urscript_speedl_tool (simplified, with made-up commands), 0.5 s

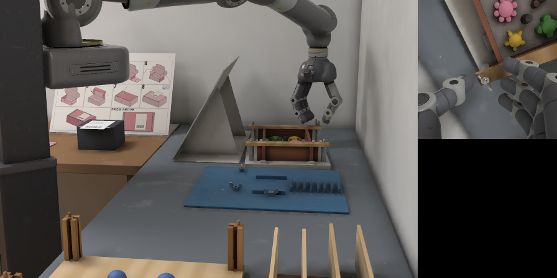R 325 351 1791, 0 100 0, -85 1 52, 38, tips 0 -32 176, 30 29 178, 0 29 178, -30 29 178. Base. Camera 453, 0 23 97, 100 1 0

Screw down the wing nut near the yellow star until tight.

speedl(in_tool([-0.007, -0.007, -0.008, 0.00, 0.00, -0.29]), a=5)
rq_move(223)
set_thumb([0.000, 0.022, -0.002])
set_index([0.000, -0.018, 0.000])
set_middle([0.000, -0.020, -0.001])
set_ring([0.000, -0.018, -0.001])
set_base([0.000, 0.000, 0.000])
